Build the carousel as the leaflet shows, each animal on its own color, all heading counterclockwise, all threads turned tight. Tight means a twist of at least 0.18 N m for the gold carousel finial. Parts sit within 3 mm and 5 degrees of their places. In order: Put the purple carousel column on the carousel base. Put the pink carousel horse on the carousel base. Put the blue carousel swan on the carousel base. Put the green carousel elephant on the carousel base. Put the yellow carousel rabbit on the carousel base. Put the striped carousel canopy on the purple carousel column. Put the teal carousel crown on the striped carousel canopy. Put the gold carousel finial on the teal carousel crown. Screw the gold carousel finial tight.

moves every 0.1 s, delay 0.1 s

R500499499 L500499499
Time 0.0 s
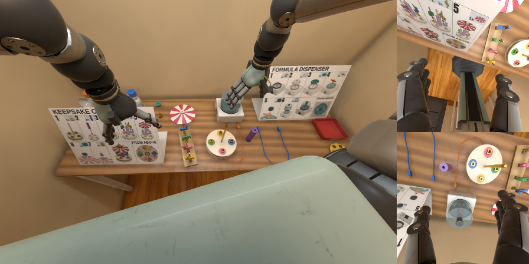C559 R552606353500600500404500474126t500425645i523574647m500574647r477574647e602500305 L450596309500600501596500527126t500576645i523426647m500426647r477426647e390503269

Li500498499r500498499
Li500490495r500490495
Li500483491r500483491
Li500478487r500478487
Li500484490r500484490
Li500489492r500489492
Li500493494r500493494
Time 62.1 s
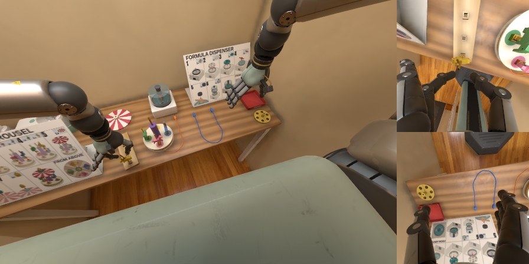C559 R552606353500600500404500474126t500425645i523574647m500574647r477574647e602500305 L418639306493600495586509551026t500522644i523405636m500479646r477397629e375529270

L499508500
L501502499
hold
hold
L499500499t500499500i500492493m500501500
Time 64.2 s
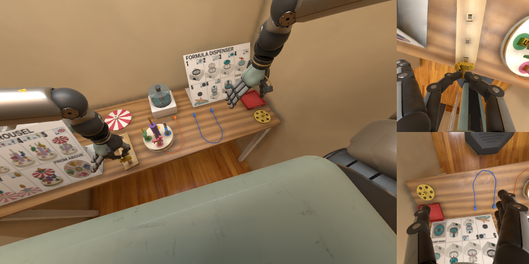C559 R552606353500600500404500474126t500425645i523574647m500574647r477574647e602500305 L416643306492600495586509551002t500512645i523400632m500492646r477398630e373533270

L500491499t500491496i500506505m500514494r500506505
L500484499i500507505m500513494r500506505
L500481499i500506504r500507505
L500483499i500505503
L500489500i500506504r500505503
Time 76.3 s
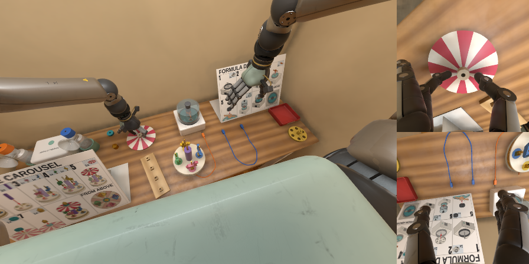C560 R552606353500600500404500474126t500425645i523574647m500574647r477574647e602500305 L420662343500600500596500472044t500532645i523401632m500470647r477397629e390546291

L499501498
hold
hold
Lt500499500i500496497m500502500
Lt500495500m500505500
L500500499t500492500m500509500
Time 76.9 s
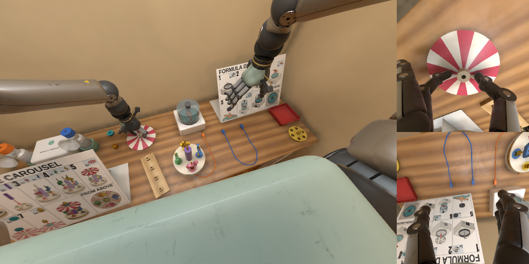C559 R552606353500600500404500474126t500425645i523574647m500574647r477574647e602500305 L420663343500600500596500472044t500532645i523401632m500470647r477397629e390546291

Lt500489500m500511500
Lt500489500m500512500
Lt500489500m500512500
Lt500499500m500502499
L500500499t500496498i500502502m500506497r500503503
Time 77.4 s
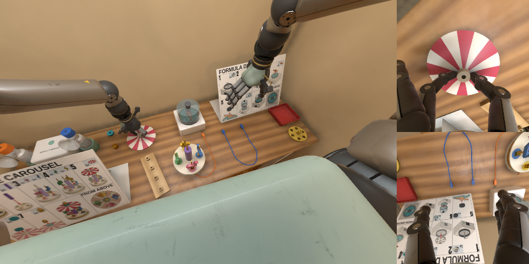C559 R552606353500600500404500474126t500425645i523574647m500574647r477574647e602500305 L420663343500600500596500472022t500521646i523398629m500482648r477397629e390546291

Lt500493496i500506505m500513494r500506505
Lt500491496m500515494
Lt500489496i500506505m500516494r500506505
Li500506505m500515495r500506505
Li500506505r500507505
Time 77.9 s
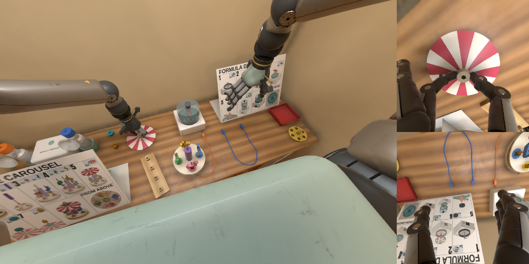C559 R552606353500600500404500474126t500425645i523574647m500574647r477574647e602500305 L420663343500600500596500472020t500521644i523403634m500483646r477403634e390546291

Li500507505r500507505
Lr500507504
Lr500507504
Li500503502r500506504
Li500503502r500507504
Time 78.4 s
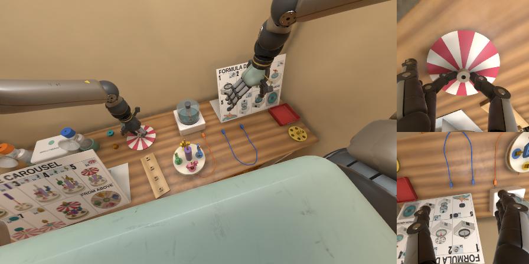C559 R552606353500600500404500474126t500425645i523574647m500574647r477574647e602500305 L420663343500600500596500472020t500521644i523411640m500483646r477413641e390546291

hold
Li500501500r500502501
L500498499r500501500
L500493499
L500487499i500503502r500501500
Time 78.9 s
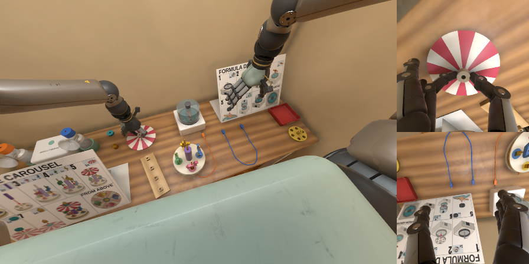C560 R552606353500600500404500474126t500425645i523574647m500574647r477574647e602500305 L420662343500600500596500472020t500521644i523414641m500483646r477419644e390545291

L500484499i500505503r500502501
L500485499
L500491499t500490497i500502501r500503501
L500496499
hold
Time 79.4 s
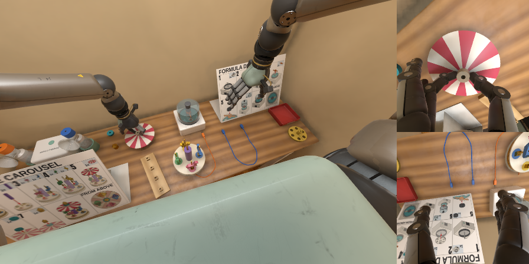C559 R552606353500600500404500474126t500425645i523574647m500574647r477574647e602500305 L420657343500600500596500472020t500520644i523418644m500483646r477422645e389542290

hold
L506490495
L513480490501502500500
L521471484501504501500
L526465479500505501500
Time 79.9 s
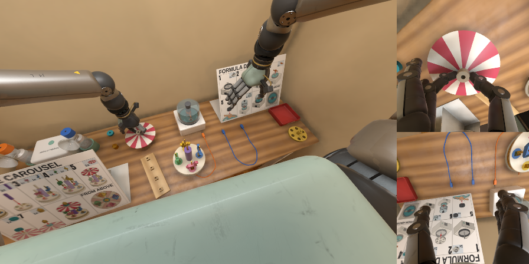C560 R552606353500600500404500474126t500425645i523574647m500574647r477574647e602500305 L424651341500600501595500470020t500520644i523418644m500483646r477423645e389540289

L531459476500506500500
L531459476500506500500
L533458475500506501500e510472497
L533459476499506501500e512472498
L533458475499506500500e513473497
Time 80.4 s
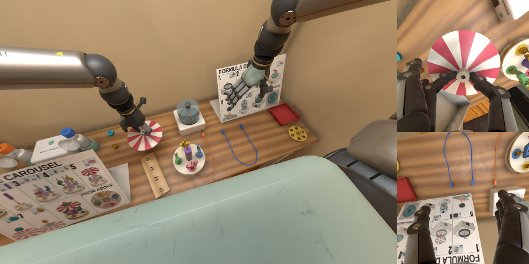C559 R552605353500600500404500474126t500425645i523574647m500574647r477574647e602500305 L441630328498600502592502460020t500520644i523418644m500483646r477423645e390526286

L532459476500506500500
L530462477500505500500
L526466480500505500500
L519475485499504500500
L513483490499502500500
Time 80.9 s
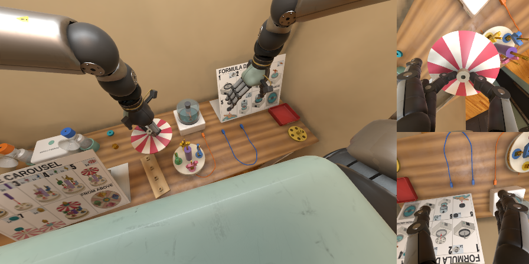C559 R552606353500600500404500474126t500425645i523574647m500574647r477574647e602500305 L457609316498600502587503450020t500520644i523418644m500483646r477423645e397511283

L506491494500501500500
hold
hold
L500499499
L502499498
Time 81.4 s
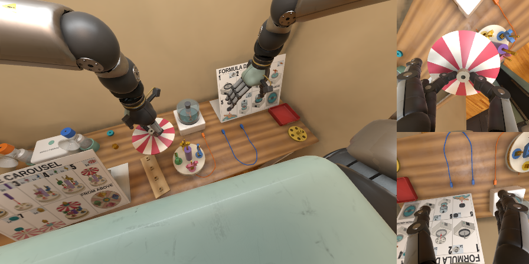C559 R552606353500600500404500474126t500425645i523574647m500574647r477574647e602500305 L459607315498600502586503450020t500520644i523418644m500483646r477423645e398510283

L513499497
L525500494
L537500492
L543500491e535497518
L546500491e538497517
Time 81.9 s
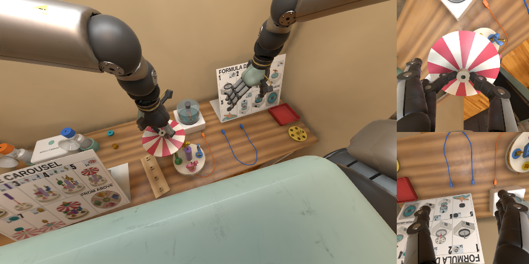C559 R552606353500600500404500474126t500425645i523574647m500574647r477574647e602500305 L474608312498600502586503450020t500520644i523418644m500483646r477423645e410509289

L543500491500500499500e536500515
L533503492e529503513
L521506495e519504509
L510504497
hold
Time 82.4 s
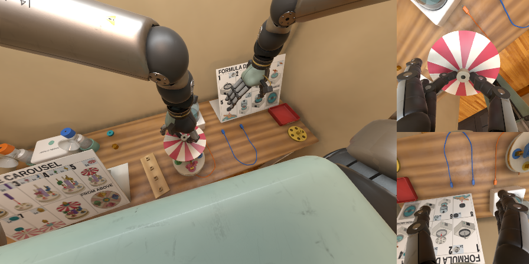C559 R551606353500600500404500474126t500425645i523574647m500574647r477574647e601500305 L489610309498600502586503450020t500520644i523418644m500483646r477423645e422509295

hold
hold
hold
L499500499
hold
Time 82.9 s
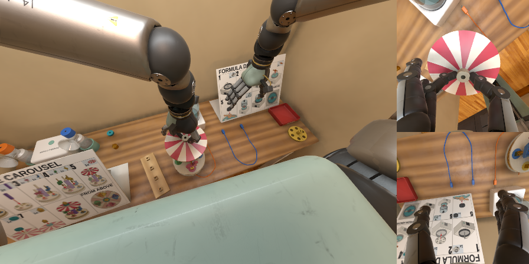C559 R552606353500600500404500474126t500425645i523574647m500574647r477574647e602500305 L490610309498600502586502450020t500520644i523418644m500483646r477423645e423509295

L499502499
L499504498
L500505498
L500504498
L499504499
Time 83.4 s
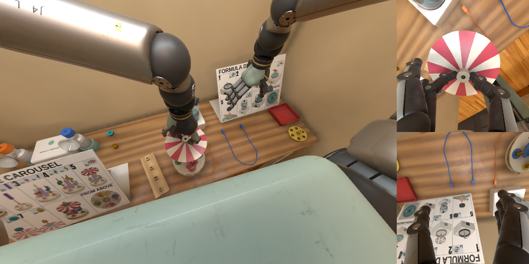C559 R552606353500600500404500474126t500425645i523574647m500574647r477574647e602500305 L490612309499600502586502450020t500520644i523418644m500483646r477423645e423511296

L498505499
L499505499
L499505499
L499504499
L499504499
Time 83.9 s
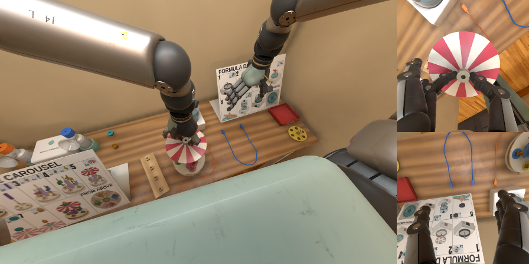C559 R551606353500600500404500474126t500425645i523574647m500574647r477574647e602500305 L490615309499600502586502450020t500520644i523418644m500483646r477423645e424512297

L499505499
L499505499
L499505499
L499505499
L499505500
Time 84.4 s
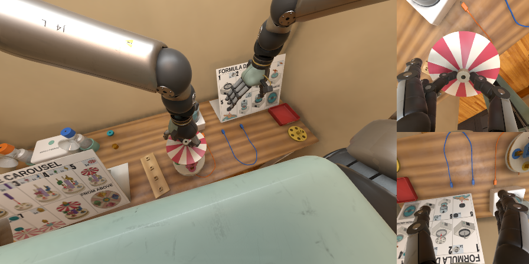C559 R551606353500600500404500474126t500425645i523574647m500574647r477574647e601500305 L490618309499600502586502450020t500520645i523418644m500483646r477423645e424515298

L499505500
L499504499
L499504499
L499505500
L499505500
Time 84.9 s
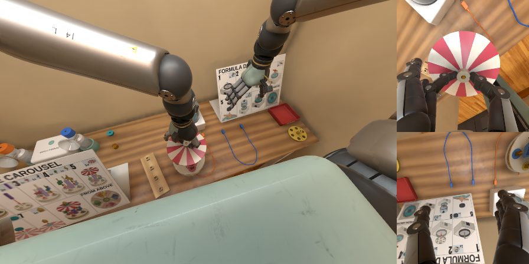C559 R551606353500600500404500474126t500425645i523574647m500574647r477574647e601500305 L490621309498600502586502450020t500521645i523418644m500484646r477423645e425516299

L499505499
L499505499
L499505500
L499505500
L499504499
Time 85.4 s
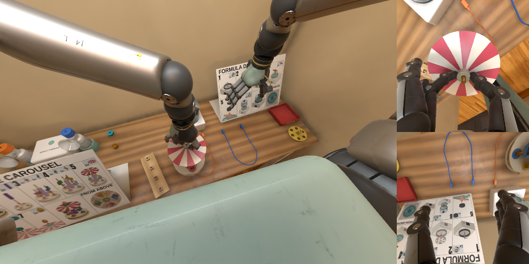C559 R551606353500600500404500474126t500425645i523574647m500574647r477574647e601500305 L490624309498600502586502450020t500521645i523418644m500484646r477423645e425518300

L499504499
hold
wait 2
L499500500t500495498m500507497
Lt500501500m500501500
Lm500499500
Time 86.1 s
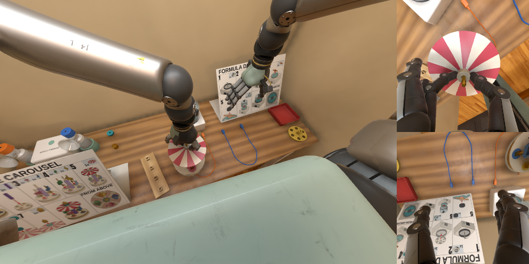C559 R551606353500600500404500474126t500425645i523574647m500574647r477574647e601500305 L490626309499600502586502450020t500521645i523418644m500483646r477423645e425519301

hold
Lt500500499m500499500
L500499498t500501500m500498500
Lt500505500i500499499m500495500r500498499
Lt500509500i500490493m500491500r500488494
Lt500507500i500485490m500491500r500483491
